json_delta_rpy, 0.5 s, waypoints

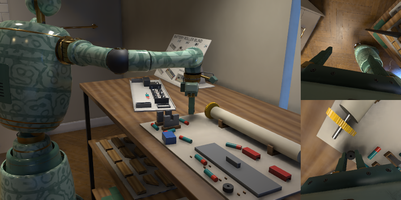R 280 -715 40, 0 0 -100, -92 -40 0, 25. L 361 381 128, 0 0 -100, 0 -100 0, 110. Base. Camera -755 -1254 442, 78 56 -30, 58 -81 -1

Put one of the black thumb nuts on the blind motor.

{"right": {"position": {"x": 91.7, "y": 104.9, "z": 16.7}, "rotation": {"roll": -0.1, "pitch": 0.0, "yaw": 51.9}, "grip": 0.12}, "left": {"position": {"x": 0.4, "y": 0.2, "z": -0.3}}, "base": {"forward": 0.0, "left": 0.2, "turn_left": 0.0}}
